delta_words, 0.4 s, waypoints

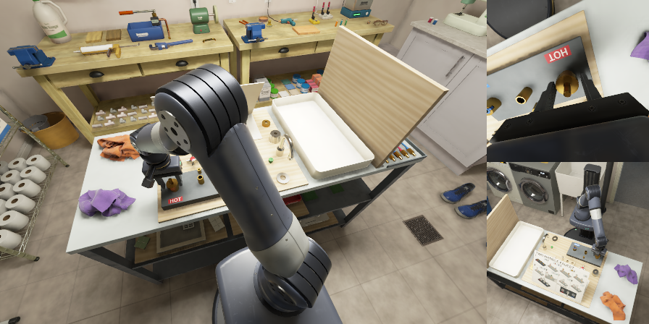R -255 604 379, 0 100 0, -98 0 -20, 49. Base. Head -17 52. Camera 682, 0 79 62, 100 0 0

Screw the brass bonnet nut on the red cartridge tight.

R right 1 ccw 2 close 13 B500500500
